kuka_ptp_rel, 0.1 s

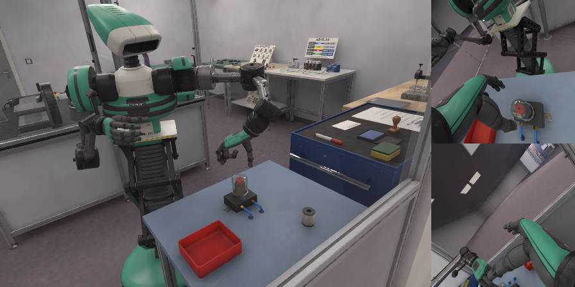R joints 7 10 -20 137 33 -47 73, 420 36 353, 16 99 -4, 98 -15 8, 96, tips 15 -12 123, 21 106 124, 4 106 125, -13 107 122, -28 104 102. L joints 98 64 -102 81 130 -94 -107, 429 324 176, -1 -1 -100, 53 85 -1, 81, tips 15 2 124, 24 -93 125, 6 -95 125, -10 -40 66, -21 -39 60. Torso joints 330. Base. Camera 1204 127 611, -90 15 -41, 20 98 -7

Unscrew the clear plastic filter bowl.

L: PTP_REL {A1 -0.47, A2 -0.18, A3 -0.01, A4 -0.24, A5 -0.10, A6 0.33, A7 -0.30}
L: GRIP(65.1)
L: SET_thumb({thumb_x 0.0, thumb_y -1.6, thumb_z 0.0})
L: SET_middle({middle_x 0.0, middle_y 1.3, middle_z 0.0})
